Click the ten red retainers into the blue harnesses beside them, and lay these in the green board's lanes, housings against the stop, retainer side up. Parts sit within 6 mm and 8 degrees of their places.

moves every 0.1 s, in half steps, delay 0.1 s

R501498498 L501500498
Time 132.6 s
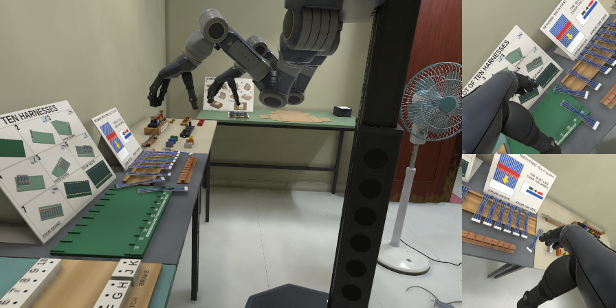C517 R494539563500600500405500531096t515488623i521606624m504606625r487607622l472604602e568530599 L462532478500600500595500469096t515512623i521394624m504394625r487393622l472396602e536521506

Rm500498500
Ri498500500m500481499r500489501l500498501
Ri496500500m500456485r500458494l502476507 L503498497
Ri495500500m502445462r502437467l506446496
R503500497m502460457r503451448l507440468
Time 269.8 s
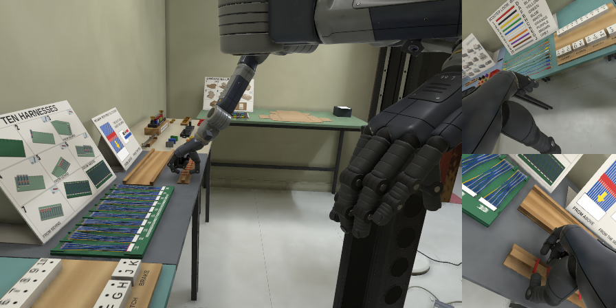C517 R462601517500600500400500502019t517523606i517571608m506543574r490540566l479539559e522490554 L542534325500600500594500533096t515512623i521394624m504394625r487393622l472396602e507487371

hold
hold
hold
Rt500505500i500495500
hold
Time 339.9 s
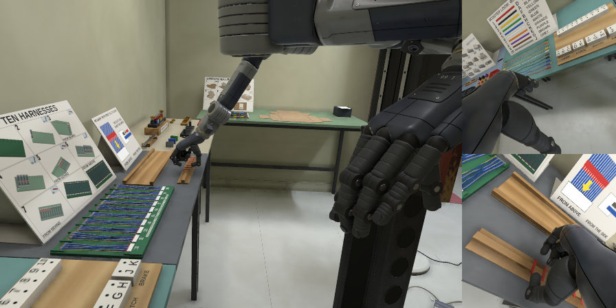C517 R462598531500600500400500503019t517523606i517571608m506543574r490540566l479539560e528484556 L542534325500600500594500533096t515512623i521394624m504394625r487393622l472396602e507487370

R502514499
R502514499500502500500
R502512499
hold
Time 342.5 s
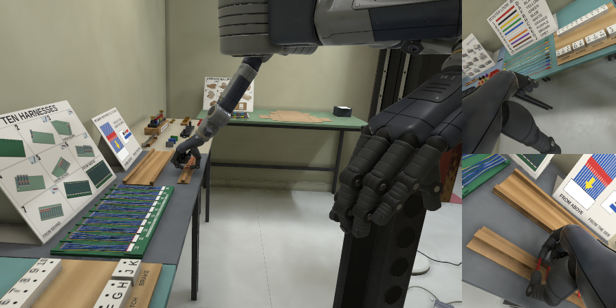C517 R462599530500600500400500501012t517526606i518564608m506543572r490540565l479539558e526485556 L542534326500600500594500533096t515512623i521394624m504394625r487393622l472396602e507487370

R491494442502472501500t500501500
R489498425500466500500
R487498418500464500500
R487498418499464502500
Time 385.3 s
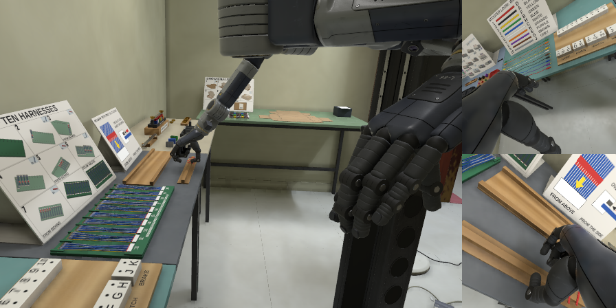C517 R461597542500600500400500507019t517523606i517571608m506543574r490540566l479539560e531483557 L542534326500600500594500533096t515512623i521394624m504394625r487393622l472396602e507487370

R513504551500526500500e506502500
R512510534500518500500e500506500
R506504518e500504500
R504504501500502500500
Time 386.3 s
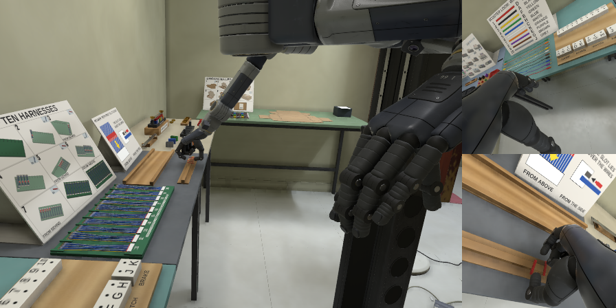C517 R463598551500600500402500521019t517523606i517571608m506543574r490540566l479539560e533484557 L542534326500600500594500533096t515512623i521394624m504394625r487393622l472396602e507487371

R502514499
R502512499
R502506499
hold
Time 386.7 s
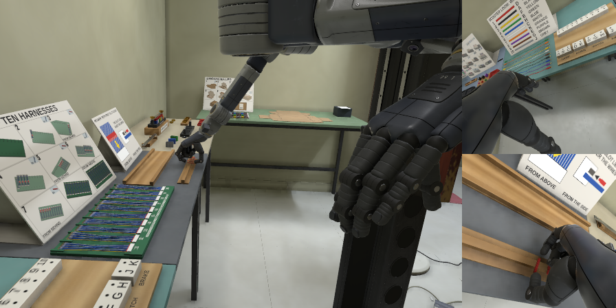C517 R463602551500600500402500521019t517523606i517571608m506543574r490540566l479539560e533487557 L542534326500600500594500533096t515512623i521394624m504394625r487393622l472396602e507487371

hold
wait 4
Rt500505500i500495500
hold
Ri500495500
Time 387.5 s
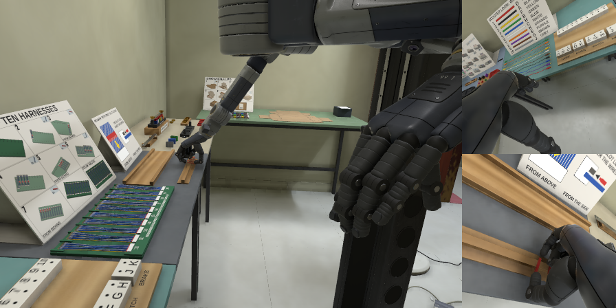C517 R463601551500600500402500521014t517526606i517567608m506543574r490540566l479539560e533487557 L542534326500600500594500533096t515512623i521394624m504394625r487393622l472396602e507487371

Ri500496500
hold
R503498497t500497500i500500499m500500499r500500499l500500499
hold
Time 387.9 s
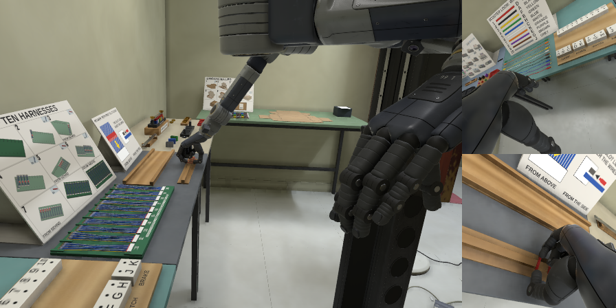C517 R463601551500600500402500521012t517527607i518564608m506543574r490540566l479539559e533487557 L542534326500600500594500533096t515512623i521394624m504394625r487393622l472396602e507487371

Rt500500499i500498500m500500498
Rt500501500i500498500r500500499
Rt500503500m500500501r500500501l500500501
Rt500501500
Rm500500501r499500500l500499500
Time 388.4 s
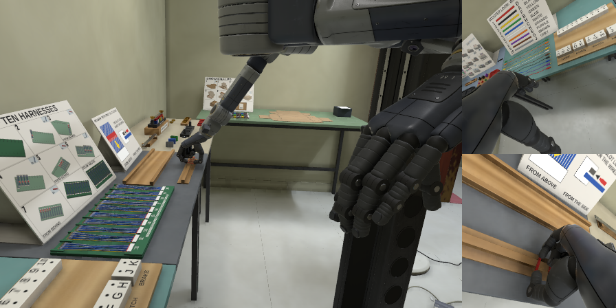C517 R463601551500600500402500521012t517527607i518564608m507543573r490540566l479539559e533487557 L542534326500600500594500533096t515512623i521394624m504394625r487393622l472396602e507487371

Rm500500499r500500499l500500499
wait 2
R502496499
R502494499
R501492496r500500499
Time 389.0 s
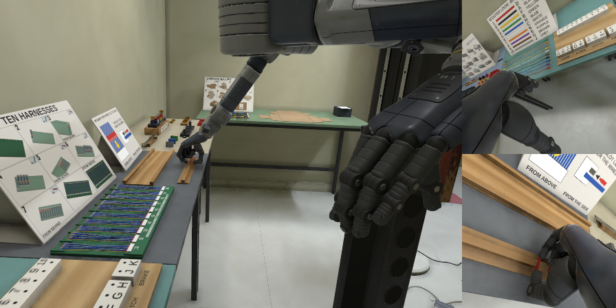C517 R463601551500600500402500521012t517527606i518564608m507543573r490540565l478539558e533487557 L542534326500600500594500533096t515512623i521394624m504394625r487393622l472396602e507487371

R501484490500496500500
R497480479500488500500
R494486461500478500500
R490494445500470500500
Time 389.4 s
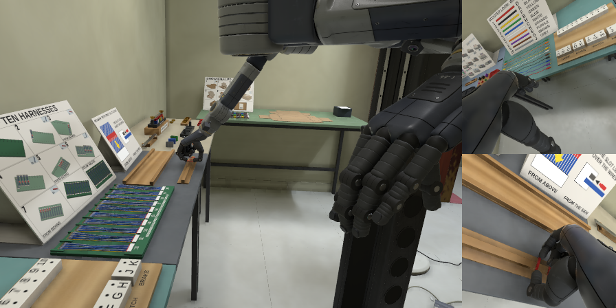C517 R463598547500600500401500515012t517527606i518564608m507543573r490540564l478539558e532484557 L542534326500600500594500533096t515512623i521394624m504394625r487393622l472396602e507487371

R487498434500464500500
R488498430499462502500
R488498430499462502500
R488498430500462500500
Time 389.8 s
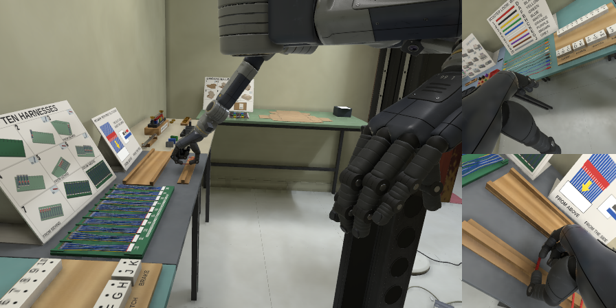C517 R460598533500600500401500488012t517527606i518564608m507543573r490540564l478539558e529486556 L542534325500600500594500533096t515512623i521394624m504394625r487393622l472396602e507487371

R488498430500462500500
R488498430500462500500
R488498430500462500500
R488498430498462499500
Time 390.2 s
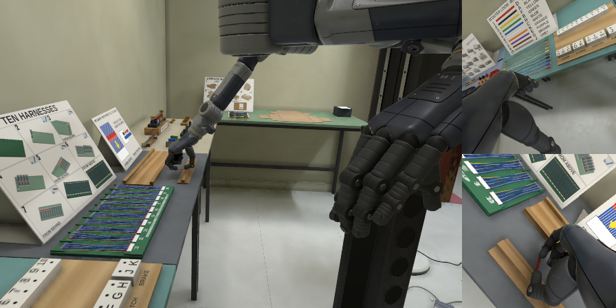C517 R457598518500600501408500460012t517527606i518564608m507543573r490540564l478539558e521486554 L542534326500600500594500533096t515512623i521394624m504394625r487393622l472396602e507487371

R488498430498462499500
R488498430500462500500
R486498430499462502500
R485498432499462502500
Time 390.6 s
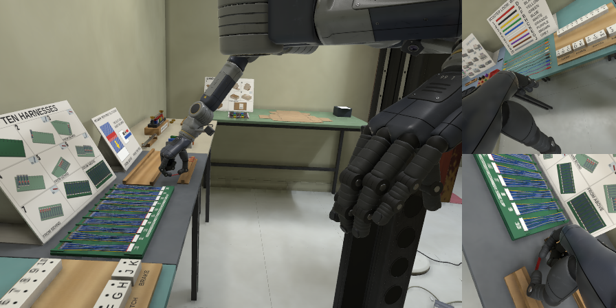C517 R454598502500600500424500435012t517527606i518564608m507543573r490540564l478539558e511488550 L542534326500600500594500533096t515512623i521394624m504394625r487393622l472396602e507487370

R487498432500464500500e459514476
R488498430500464500500e454516471
R488498430500462500500
R488498430500462500500
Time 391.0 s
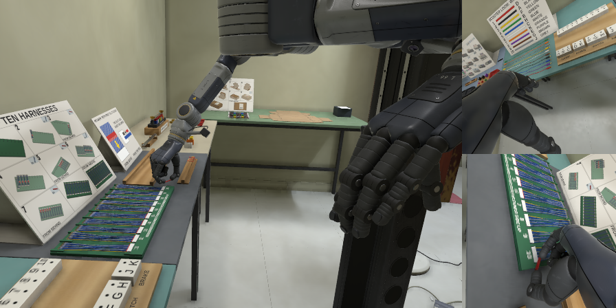C517 R451598487500600500445500416012t517527606i518564608m507543573r490540564l478539558e502490543 L542534325500600500594500533096t515512623i521394624m504394625r487393622l472396602e507487370

R488498430500462500500
R487498432499462502500
R487498432498462501500
R489498433498464499500
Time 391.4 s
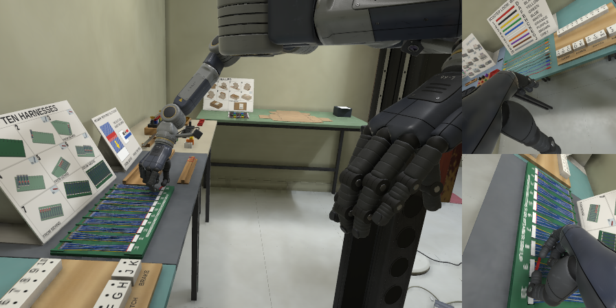C517 R448598472500600500472500404012t517527606i518564608m507543573r490540564l478539558e492493534 L542534325500600500594500533096t515512623i521394624m504394625r487393622l472396602e507487370

R488498437500466500500
R490502445500470500500
R495512464500480500500
R499518481500490500500
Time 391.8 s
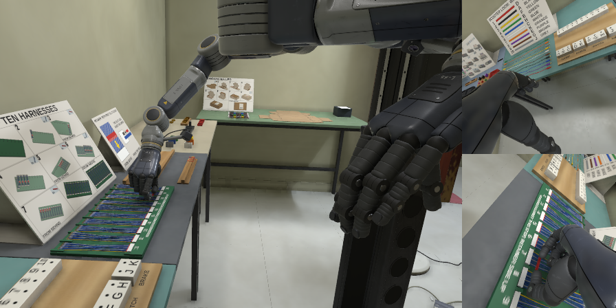C517 R446599459501600500496500400012t517527606i518564608m507543573r490540564l478539558e485497524 L542534325500600500594500533096t515512623i521394624m504394625r487393622l472396602e507487370

R500512494
R501502498
R502498501
hold
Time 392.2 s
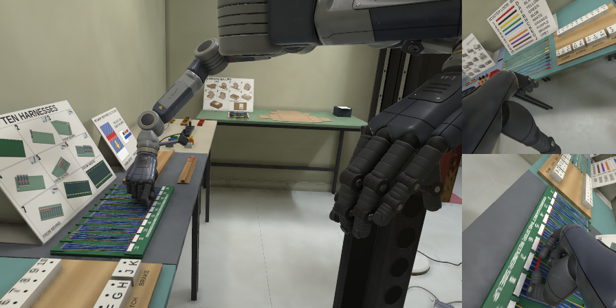C517 R446601458501600500499500400012t517527606i518564608m507543573r490540564l478539558e484498523 L543534325500600500594500533096t515512623i521394624m504394625r487393622l472396602e507487370

hold
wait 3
R502502501499502502500
R504504501
R506504500500504500500
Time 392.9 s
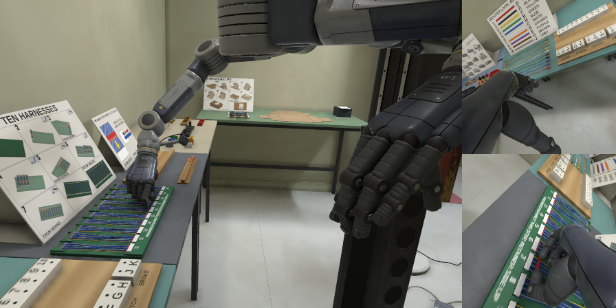C517 R445601458500600500498500400012t517527606i518564608m507543573r490540564l478539558e485499523 L542534325500600500594500533096t515512623i521394624m504394625r487393622l472396602e507487370

R506504500
hold
hold
hold
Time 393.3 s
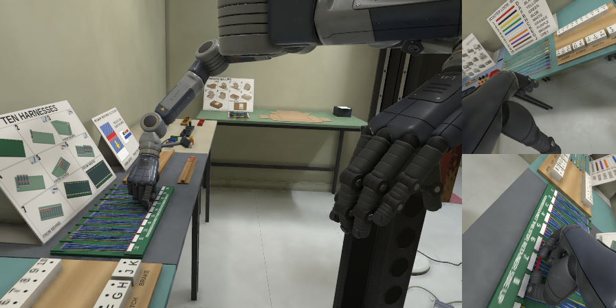C517 R446602458500600500496500400012t517527606i518564608m507543573r490540564l478539558e485499523 L542534325500600500594500533096t515512623i521394624m504394625r487393622l472396602e507487370

hold
Ri500499500
Rt500498500i500502500
R500496500
R494496500t500499500
R485498500t500501500i499502500m500500501r500500501l500500501
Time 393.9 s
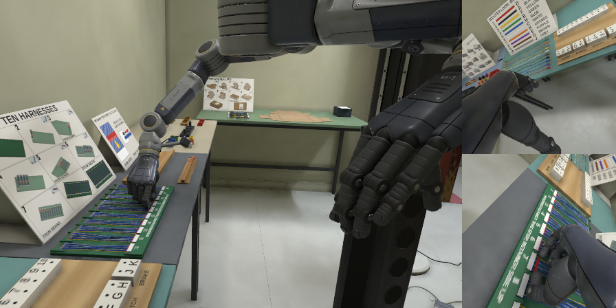C517 R445602458500600500496500400014t517525606i518565608m507543573r490540564l478539558e485499523 L543534325500600500594500533096t515512623i521394624m504394625r487393622l472396602e507487370

R488498499
R494498498i500501500r500500501
Rr500500501
hold
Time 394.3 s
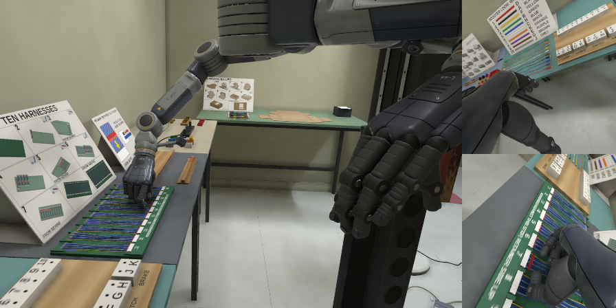C517 R443602458500600500496500400014t517526606i517567608m507543574r490540566l478539559e484500522 L542534325500600500594500533096t515512623i521394624m504394625r487393622l472396602e507487370

hold
R502498501t501505500i501495500
R501500502
Ri500495500
R502500501t500502500i500495500
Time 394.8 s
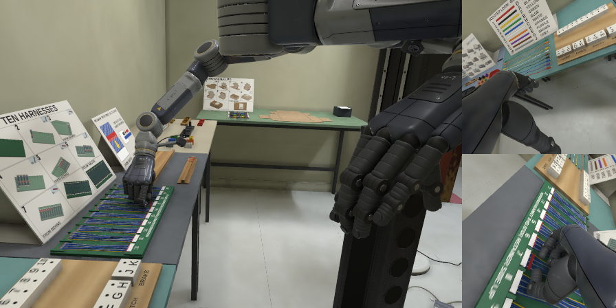C517 R443602458500600500496500400007t518531606i518562608m507543574r490540566l478539559e484500522 L542534325500600500594500533096t515512623i521394624m504394625r487393622l472396602e507487370

R504500499t500502500i500495500
Rt500502500i501495500
R506500500t500503500i501495500
R506500500t500504500i501495500
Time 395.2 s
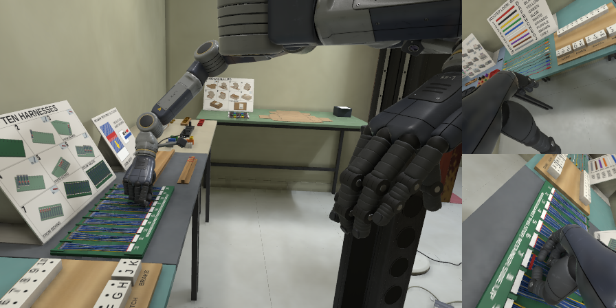C517 R444602458500600500496500400001t518533606i519556608m507543574r490540566l478539559e484500522 L542534325500600500594500533096t515512623i521394624m504394625r487393622l472396602e507487370

R508498500i500495500
R510498501t500503500
R510498501t500503500
R511500499t500503500
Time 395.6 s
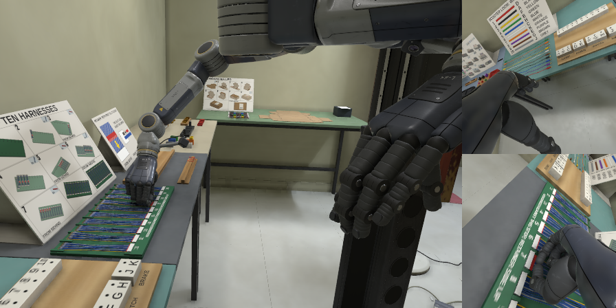C517 R445602458500600500496500400000t518537607i519552608m507543574r490540566l478539559e485499523 L543534325500600500594500533096t515512623i521394624m504394625r487393622l472396602e507487370

R509500498t500504500
R507500498t500505500
R509498498t500501499i500498499
R511498497t501503497i501496498m500500499r500500499l501500499
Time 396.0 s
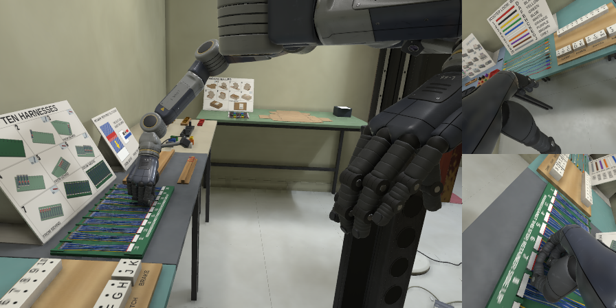C517 R446602458500600500496500400000t517540607i519552608m507543574r490540566l478539559e485499524 L542534325500600500594500533096t515512623i521394624m504394625r487393622l472396602e507487370

R516500496500500500500t501506496i501493496m500500497r500500497l501500497
R521498497
R525498499m500500497r500500497l501500497
R528498497m500500497r500500497l501500498
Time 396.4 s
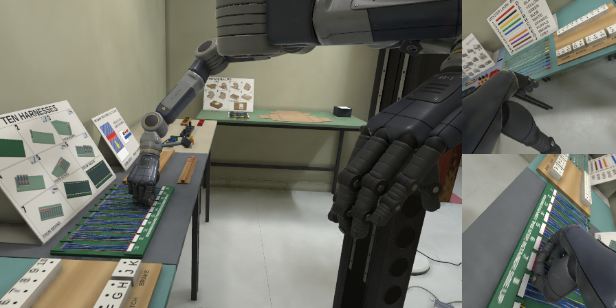C517 R446602458499600500495500400000t517541606i519552609m507543571r490540563l479539556e485498525 L542534325500600500594500534096t515512623i521394624m504394625r487393622l472396602e507487370

Rm500500497r500500497l500500498
Rm500500497r500500497l500500498
R514500495m500500497r500500497l500500498
R503502495m500500497l500501498
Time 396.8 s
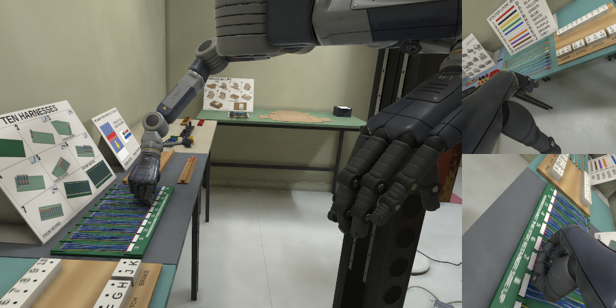C517 R446602458499600500495500400000t517541606i519552609m507543567r491540559l479540554e485498525 L542534325500600500594500534096t515512623i521394624m504394625r487393622l472396602e507487370

R499498496m500500497r500501498l500501498
R496496499t501503498i501495497m500500497r500501498l500501498
R492496500t501500499i501498498m500501499r499502499l500501499
R488498499m500501502r499502501l500500501
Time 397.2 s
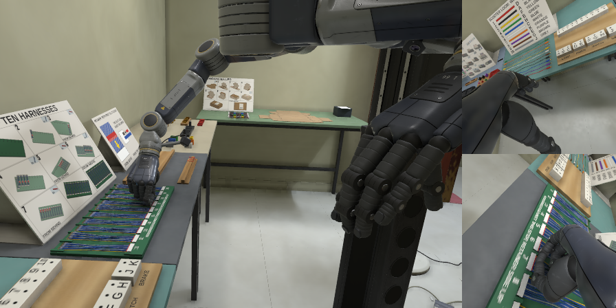C517 R446602458500600500496500400000t518541606i519551608m507544563r490541557l478541551e485499523 L543534325500600500594500533096t515512623i521394624m504394625r487393622l472396602e507487370

R492498500t500500499m499500503r499501502l500500502
Rm499500503r500500502l500499502
Rm500500502r500500502l501500502
hold
R502496501t500501500m500500501r500500501
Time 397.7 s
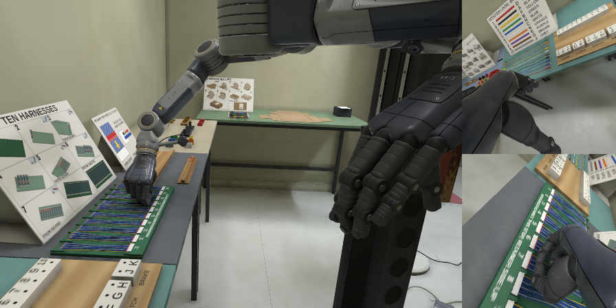C517 R444601458500600500496500400000t517539605i520551607m506544567r490542560l479541554e484499523 L542534325500600500594500533096t515512623i521394624m504394625r487393622l472396602e507487370

R503482505500502500500t500497501i499504500m500500502r500499502l500500501
R505468512500506500500t500491500i498514501m500499505r500500502l500500502
R509472529502514501500t499485501i498519501m500500506r500500502
R512488549500524500500i498516500m500500502r500500502l500500502
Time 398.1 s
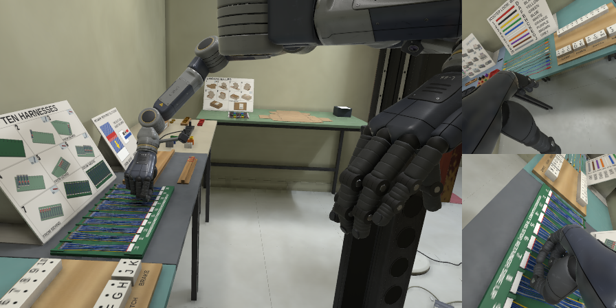C517 R445597460500600500493500400003t517534606i518560608m507543571r490541562l479541556e486494527 L542534325500600500594500533096t515512623i521394624m504394625r487393622l472396602e507487370

R515496566500532500500t500491502m500500502r500500502
R519498577500536500500t500496500i499502500r500500502l500500502
R518498579499538502500t500499500r500500502
R518500579500538500500t500500499i500499500l500499501
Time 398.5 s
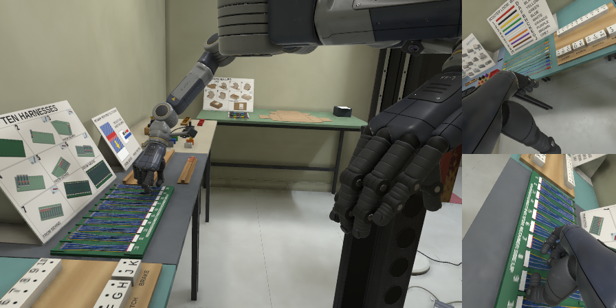C517 R447596475500600500468500405020t517522607i517572608m506543574r490541564l478541558e496491538 L543534325500600500594500533096t515512623i521394624m504394625r487393622l472396602e507487370

R518498579500538500500r500499501
R518498579500538500500
R518498579500536500500r500499501l501499501
R520500580500536500500
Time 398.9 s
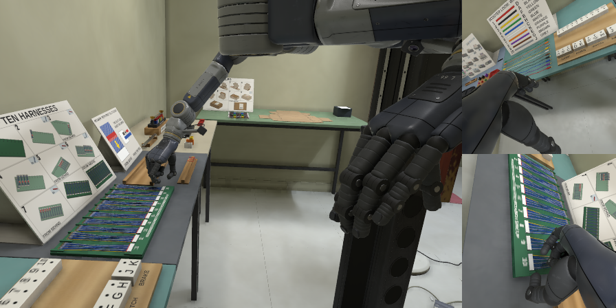C517 R450596493500600500442500418019t517523606i517571608m506543574r490541566l478540559e508489548 L542534325500600500594500533096t515512623i521394624m504394625r487393622l472396602e507487370

R520500580502538501500
R518498579502538501500
R518498579500538500500
R518498579500538500500
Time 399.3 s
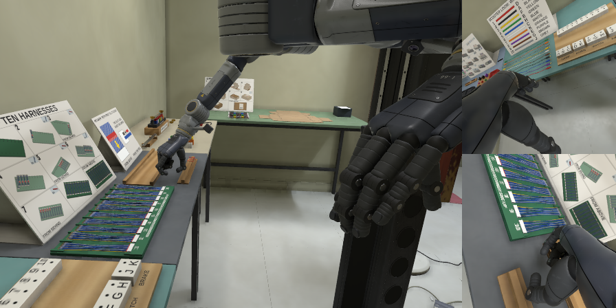C517 R454596511499600500422500438019t517523606i517571608m506543574r490540566l479539560e520487553 L543534326500600500594500533096t515512623i521394624m504394625r487393622l472396602e507487370

R518498579500538500500
R518498579500538500500
R519500577500538500500
R519500577502538501500
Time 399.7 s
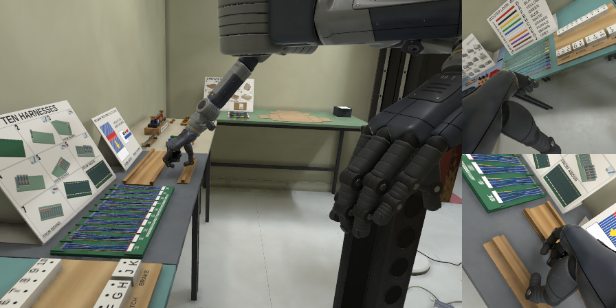C517 R457596529500600500407500464019t517523606i517571608m506543574r490540566l479539560e529486556 L542534326500600500594500533096t515512623i521394624m504394625r487393622l472396602e507487370

R518498579502538499500
R518498579500536500500
R519498577500536500500
R518500571500534500500
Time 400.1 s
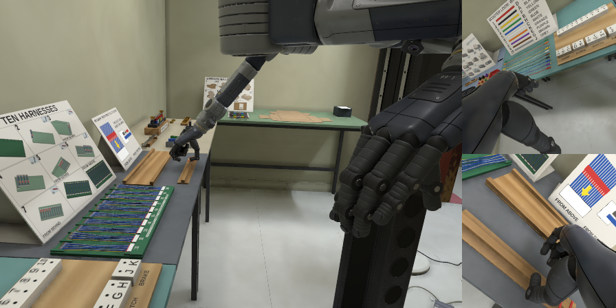C517 R460597546500600500400500491019t517523606i517571608m506543574r490540566l479539560e535485557 L542534326500600500594500533096t515512623i521394624m504394625r487393622l472396602e507487371

R512504555502526501500
R509508536502518501500
R506504516500510500500
hold
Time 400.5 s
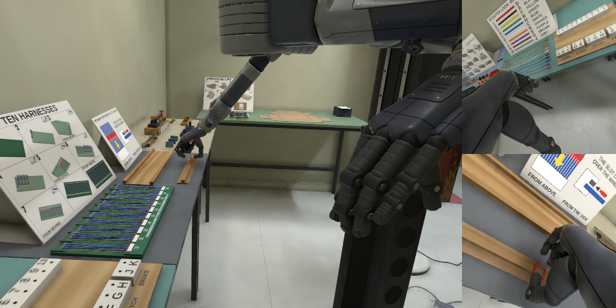C517 R462598557500600500400500509019t517523606i517571608m506543574r490540566l479539560e536486557 L542534326500600500594500533096t515512623i521394624m504394625r487393622l472396602e507487371

hold
R502498499
hold
R502504499
R502510499
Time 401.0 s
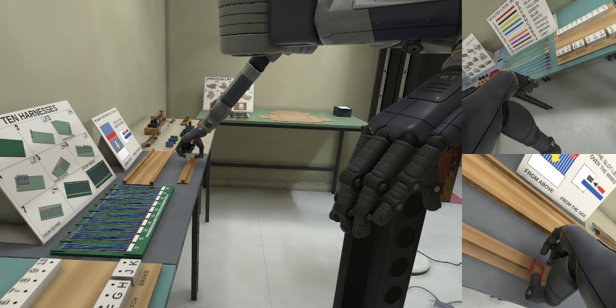C517 R462598557500600500400500510019t517523606i517571608m506543574r490540566l479539560e536486557 L542534326500600500594500533096t515512623i521394624m504394625r487393622l472396602e507487371

R501514498
R501514496500502500500
R501508496
R502502499
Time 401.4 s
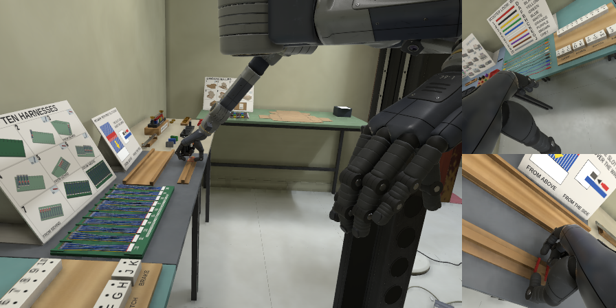C517 R462601557500600500401500511019t517523606i517571608m506543574r490540566l479539560e536489557 L542534326500600500594500533096t515512623i521394624m504394625r487393622l472396602e507487371

hold
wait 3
Rt500505500i500495500
hold
Ri501495500
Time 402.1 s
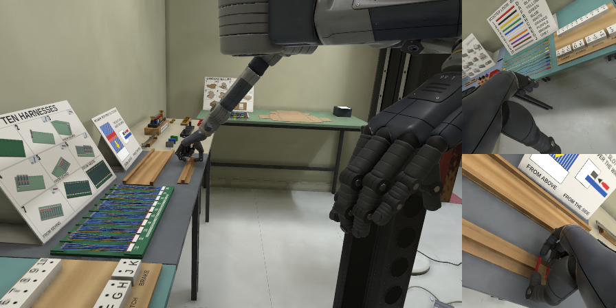C517 R462601557500600500401500511014t517526606i517567608m506543574r490540566l479539560e536489557 L542534326500600500594500533096t515512623i521394624m504394625r487393622l472396602e507487371

Ri500496500
Rt500501500i500497500
Rt500497500i500500499r500500499
R502500499m500500499l500500499
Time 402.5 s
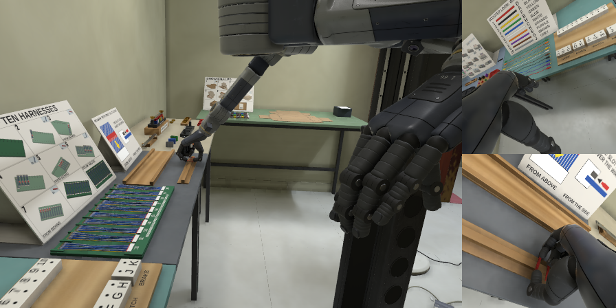C517 R462601557500600500401500511012t517527606i517565608m506543574r490540566l479539560e536489557 L542534326500600500594500533096t515512623i521394624m504394625r487393622l472396602e507487371

Rt501500500i500498500
Rt500501500r500500499
Rt500503500m500500501r500500501l500500501
Rt500501500i500500499r500500501
Rm499500500r500500499l500501500
R502498501m500500499
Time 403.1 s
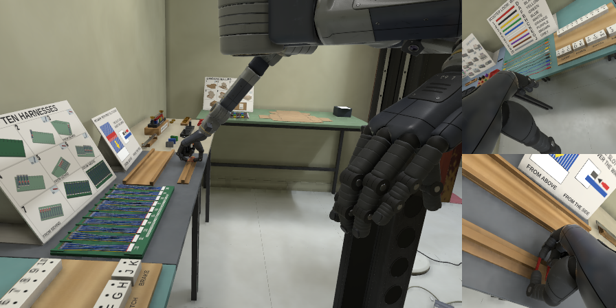C517 R462601557500600500401500511012t517527607i518564607m506543574r490540566l478539559e536489557 L543534325500600500594500533096t515512623i521394624m504394625r487393622l472396602e507487371

R502496501i500499500
Rl501500499
R502490494500498500500
R499480487500494500500
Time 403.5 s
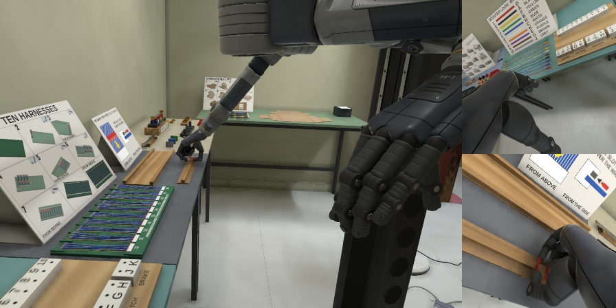C517 R462601557500600500400500510012t517527607i518564607m507543573r490540564l479540558e536488557 L542534326500600500594500533096t515512623i521394624m504394625r487393622l472396602e507487371

R497480474500488500500
R494488459500478500500
R490496444500470500500
R489498435500466500500
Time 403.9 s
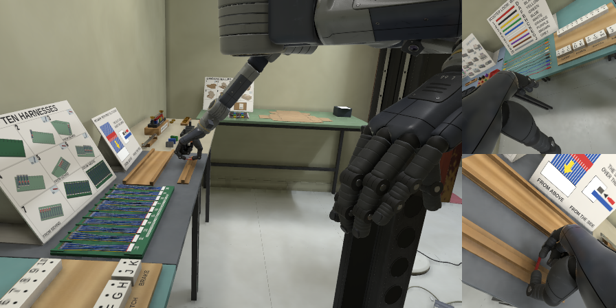C517 R461598548500600500400500495012t517527607i518564607m507543573r490540564l479540558e534486557 L543534325500600500594500533096t515512623i521394624m504394625r487393622l472396602e507487371

R487498432499464502500
R487498432499464502500
R488498430500464500500e476508496
R489498433500464500500e472508495
